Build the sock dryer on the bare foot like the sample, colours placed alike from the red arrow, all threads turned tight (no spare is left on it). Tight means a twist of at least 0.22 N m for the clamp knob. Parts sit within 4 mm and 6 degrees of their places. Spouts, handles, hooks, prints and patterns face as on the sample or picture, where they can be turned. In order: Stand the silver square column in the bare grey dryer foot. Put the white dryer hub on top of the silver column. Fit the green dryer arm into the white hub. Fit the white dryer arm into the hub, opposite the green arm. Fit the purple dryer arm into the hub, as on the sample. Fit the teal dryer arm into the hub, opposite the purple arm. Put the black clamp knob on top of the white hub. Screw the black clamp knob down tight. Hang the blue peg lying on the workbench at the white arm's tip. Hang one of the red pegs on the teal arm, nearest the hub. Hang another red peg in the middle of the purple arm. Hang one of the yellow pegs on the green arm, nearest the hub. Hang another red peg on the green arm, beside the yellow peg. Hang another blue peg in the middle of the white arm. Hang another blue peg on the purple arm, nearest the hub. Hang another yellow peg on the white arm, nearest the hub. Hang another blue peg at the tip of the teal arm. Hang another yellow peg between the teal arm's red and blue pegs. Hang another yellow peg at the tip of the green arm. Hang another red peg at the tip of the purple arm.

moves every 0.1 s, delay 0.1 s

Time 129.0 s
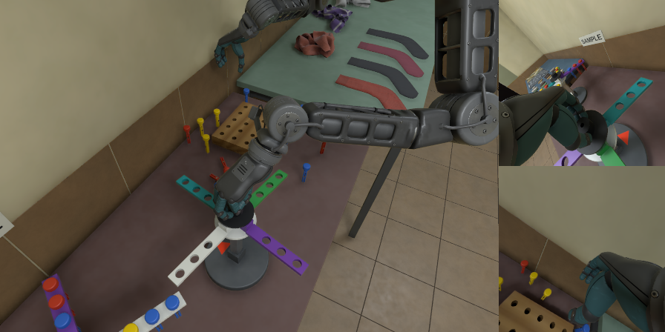C547 R489638491500600500412500547059t515509624i521584625m504584625r488585622e562601555 L499637347501600500588499547026t516474624i524433626m507433625r490458557e611590366

L501500499501551500500
L500500499501549500500
L500500500501548500500e484468470
L500500499501548500500e477475477
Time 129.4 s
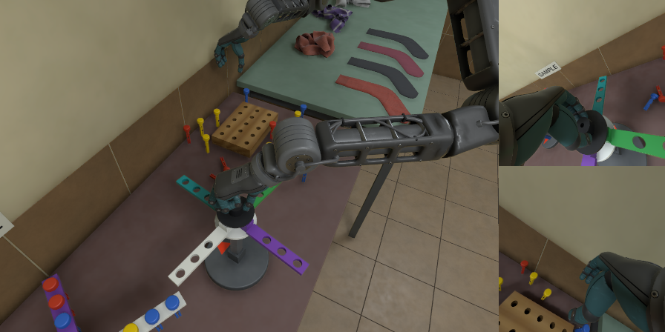C547 R489638491500600500412500547059t515509624i521584625m504584625r488585622e562601555 L499637347501600500598499481026t516474624i524433626m507433625r490458556e610576352

L500500497500548500500
L500500499501550500500
L499500501501552500500
L499500500500552500500
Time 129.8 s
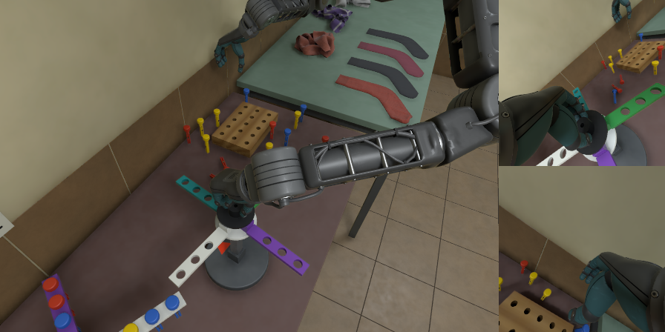C547 R489638491500600500412500547059t515509624i521584625m504584625r488585622e562601555 L499637346500600501564500423026t516474624i524433626m507433625r490458556e596574349

L499500500500552500500
L500500500499552500500
L500500500499552499500
L500500500499551499500
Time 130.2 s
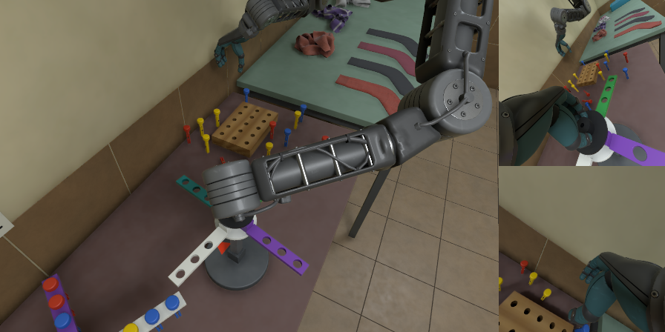C547 R489638491500600500412500547059t515509624i521584625m504584625r488585622e562601555 L499637346499600501498501400026t516474624i524433626m507433625r490458556e576573351

L499500500499548499500
L499500500499534500500
L500500499499517500500
hold
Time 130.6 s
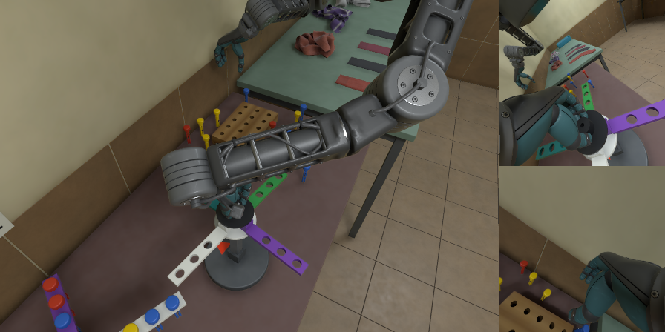C547 R489638491500600500412500547059t515509624i521584625m504584625r488585622e562601555 L499637346500600501452500412026t516474624i524433626m507433625r490458556e564571354

L500500499500502499500
hold
hold
hold
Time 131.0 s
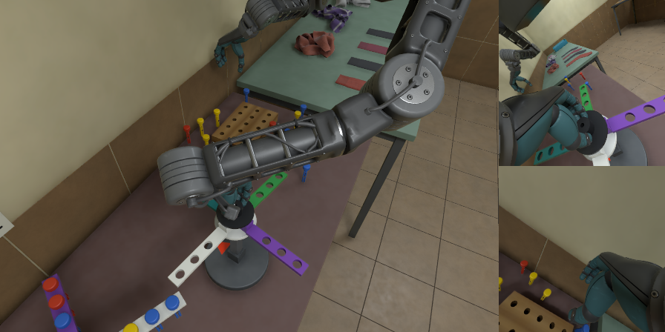C547 R489638491500600500412500547059t515509624i521584625m504584625r488585622e562601555 L499637346500600501451501413026t515474624i524433626m506433625r490457556e563570354

Lt500484496i499508498m499508497r500499500
Lt500493499i499503499m500503499
Lt500501500i500499500m500499500r500501500
Lt500503500i500497500m501497500r500501500
Lt500504500i500495500m500495500
Lt500506500i500493500m500493500r500501504
Lt500503500i500495500m500496500r500501505
